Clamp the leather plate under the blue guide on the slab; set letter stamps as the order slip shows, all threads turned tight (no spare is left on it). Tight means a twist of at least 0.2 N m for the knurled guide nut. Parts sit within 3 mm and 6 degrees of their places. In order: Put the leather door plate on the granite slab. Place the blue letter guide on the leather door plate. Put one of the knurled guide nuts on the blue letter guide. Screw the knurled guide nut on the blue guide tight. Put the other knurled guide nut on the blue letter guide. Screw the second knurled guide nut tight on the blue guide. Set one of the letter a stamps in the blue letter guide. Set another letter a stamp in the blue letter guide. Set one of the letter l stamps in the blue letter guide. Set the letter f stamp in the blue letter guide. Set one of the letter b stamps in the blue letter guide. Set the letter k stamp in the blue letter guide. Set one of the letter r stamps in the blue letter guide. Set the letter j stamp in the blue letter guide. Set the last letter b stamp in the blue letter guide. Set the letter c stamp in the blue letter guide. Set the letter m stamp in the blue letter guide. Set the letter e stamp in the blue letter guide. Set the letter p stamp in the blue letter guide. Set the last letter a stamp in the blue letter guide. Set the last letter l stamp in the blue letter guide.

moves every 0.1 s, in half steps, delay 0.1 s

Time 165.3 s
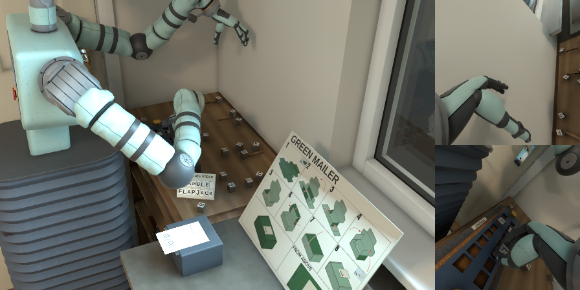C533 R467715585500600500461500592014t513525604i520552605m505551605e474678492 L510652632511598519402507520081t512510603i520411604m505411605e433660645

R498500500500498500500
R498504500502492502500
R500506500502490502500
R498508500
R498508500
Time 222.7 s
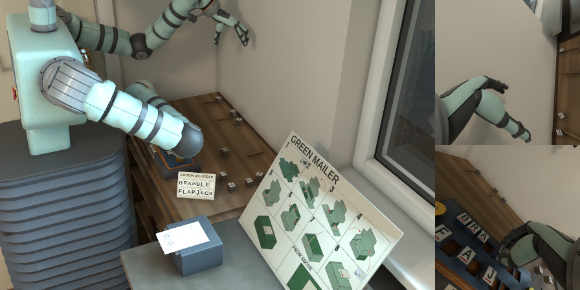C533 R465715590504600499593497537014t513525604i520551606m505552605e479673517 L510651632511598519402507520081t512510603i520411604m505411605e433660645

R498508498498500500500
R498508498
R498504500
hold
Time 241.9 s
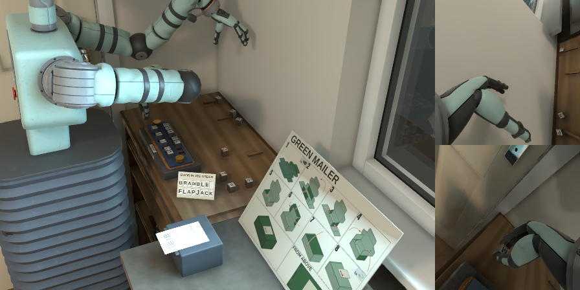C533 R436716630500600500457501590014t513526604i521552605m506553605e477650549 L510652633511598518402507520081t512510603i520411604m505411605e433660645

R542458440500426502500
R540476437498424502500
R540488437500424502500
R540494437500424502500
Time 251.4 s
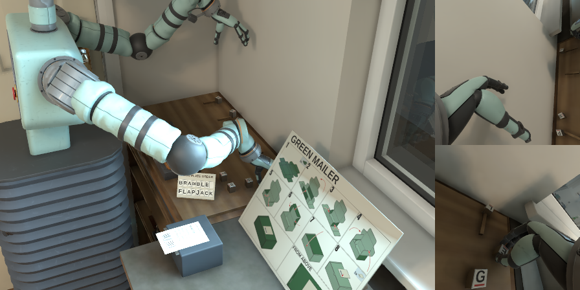C533 R537726540499600500599501486017t513523605i521552606m506553605e482658479 L510651632511598519402507520081t512510603i520411604m505411605e433660645

Rt502519494i498492498m499494497
R496492501t502517494
R496476501500498498500i499490497m500493497
R493460503500494498500
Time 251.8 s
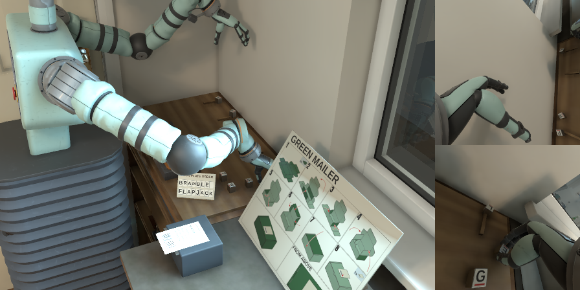C533 R537725540499600500599501486014t513526604i520553606m505553605e482658478 L511651632511598519402507520081t512510603i520411604m505411605e433660645

R485460508498478500500
R473466516498460500500
R462472520500444500500
R454478525500432500500
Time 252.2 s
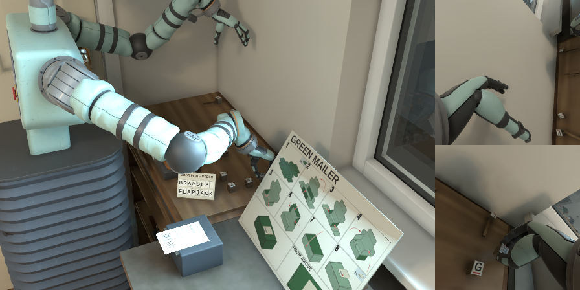C533 R533718542500600499600500508014t513526604i521552606m506553605e482653474 L511651632511598519402507520081t512510603i520411604m505411605e433660645

R451484529500426502500e496470475
R451488527500426502500e499468482
R451490527500426500500e500472488
R451490529500424500500
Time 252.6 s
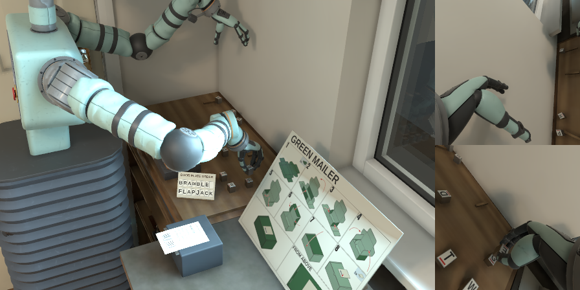C533 R522715548500600499581501559014t513526604i521552606m506553605e481647468 L511651632511598519402507520081t512510603i520411604m505411605e433660645

R451490529500424502500
R451490529500426502500
R451490529502426500500
R453490529502426500500
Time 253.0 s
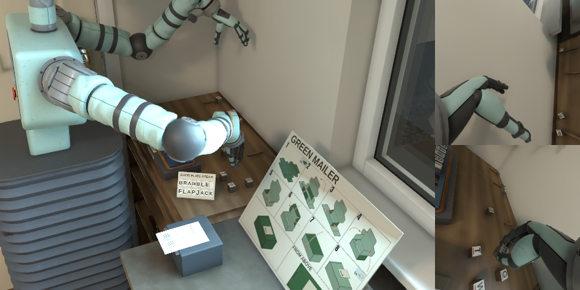C533 R512714553501600498536501593014t513526604i521552606m506553605e482641468 L511651632511598519402507520081t512510603i520411604m505411605e433660645

R453490531500426502500
R451490531500426502500
R449490530500424502500
R449490528500424502500
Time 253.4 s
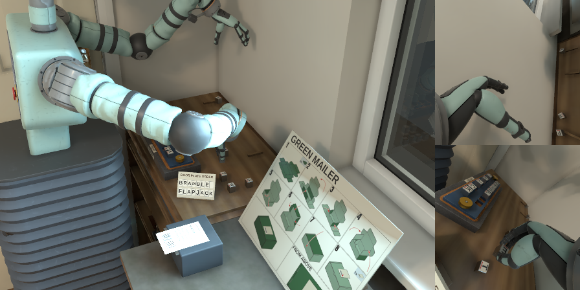C533 R502713559501600499481501598014t513526604i521552606m506553605e485640473 L511651632511598519402507520081t512510603i520411604m505411605e433660645

R451490529500426500500
R451490529500426500500
R451490529500426502500
R451490529498426502500
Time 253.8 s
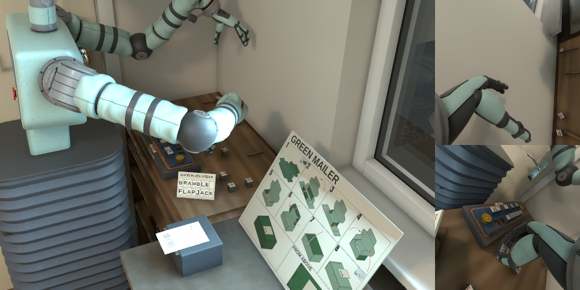C533 R491711566501600500431501572014t513526604i521552606m506553605e488645483 L511651632511598519402507520081t512510603i520411604m505411605e433660645

R451492529498428500500
R451492529500428500500
R453490529500426500500
R451490527498426500500e507494586
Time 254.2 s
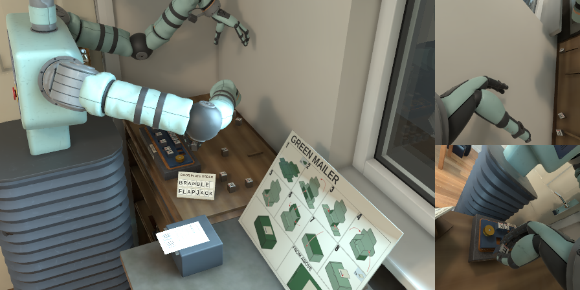C533 R481710572501600500403500524014t513526604i521552606m506553605e491647498 L511651632511598519402507520081t512510603i520411604m505411605e433660645

R451490527498428500500e503492585
R456492525498434500500e496496576
R465500519500448500500e492500562
R476508512500464500500
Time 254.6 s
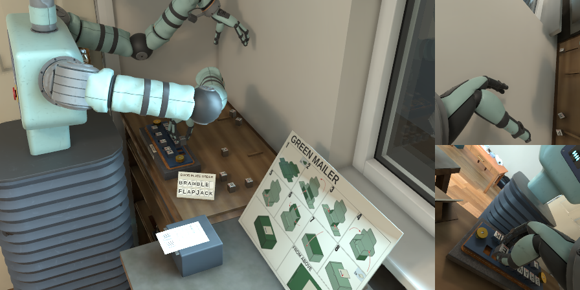C533 R471709577501600500404501471014t513526604i521552606m506553605e491646516 L510651632511598519402507520081t512510603i520411604m505411605e433660645

R487522506500482500500
R494532501
R498522498500500500500
hold
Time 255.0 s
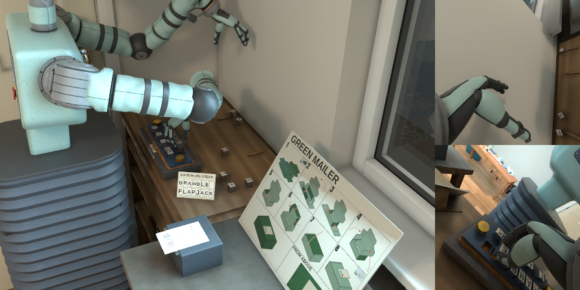C533 R469715579500600500408500460014t513526604i521552606m506553605e489649522 L510652632511598519402507520081t512510603i520411604m505411605e433660645

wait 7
R498498498
hold
hold
hold
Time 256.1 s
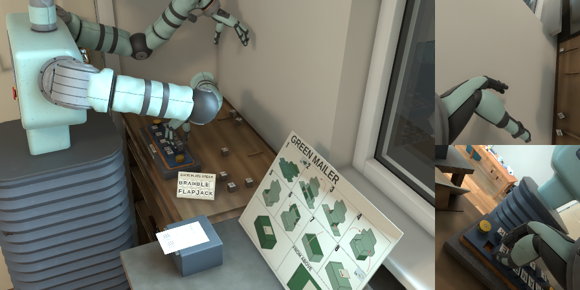C533 R469715578500600500408500460014t513526604i521552606m506553605e489650522 L510651632511598519402507520081t512510603i520411604m505411605e433660645

R500498500498504502500
R500502502495508503500
R500504502495508503500
R498506500498506502500
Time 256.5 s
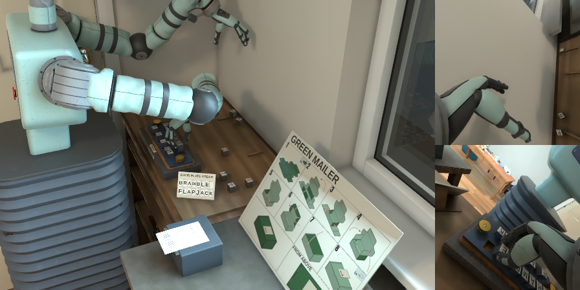C533 R469716579499600498407498464014t513526604i521552606m506553605e489650522 L510651632511598519402507520081t512510603i520411604m505411605e433660645

R498508500
R498508500
Rt503515495i498489496m499492496
R498500498
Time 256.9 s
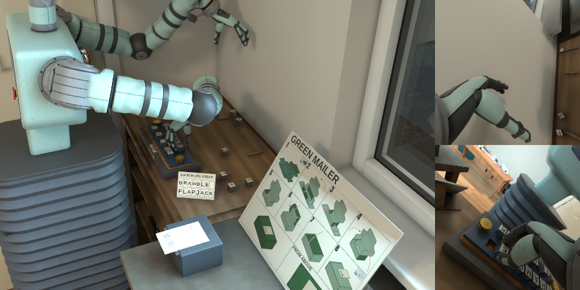C533 R469718579498600497406497465014t513526604i521552606m506553605e488652523 L510651632511598519402507520081t512510603i520411604m505411605e433660645

hold
hold
hold
Rt502512497i498493498m500495498
Rt501504499i499498499m500498499
